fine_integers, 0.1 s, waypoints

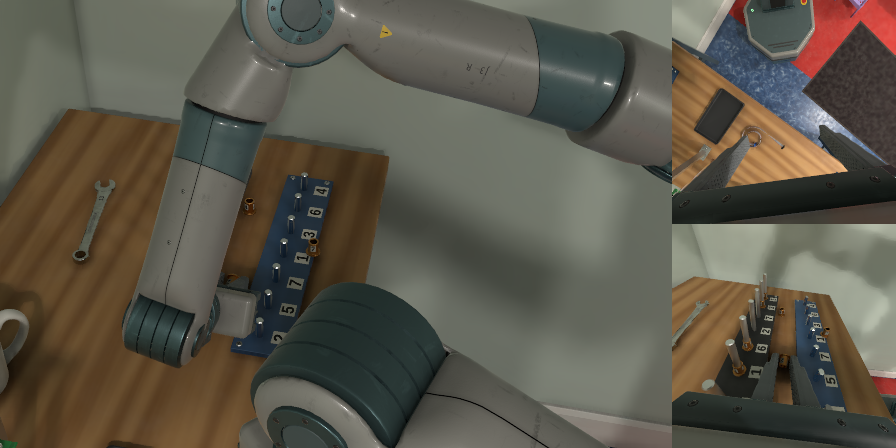R 448 -572 17, -59 -55 -59, -68 73 0, 21. L 666 -67 268, 0 0 -100, 0 100 0, 128. Camera 827 114 842, -46 -58 -67, -81 58 6
44761,-57155,1681,8168,-20830,4156,2095,66599,-6718,26770,-8,-31398,-40,12800

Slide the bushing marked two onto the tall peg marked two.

44812,-57177,1662,8253,-20793,4199,0,66680,-6775,26776,2,-31407,-21,12800
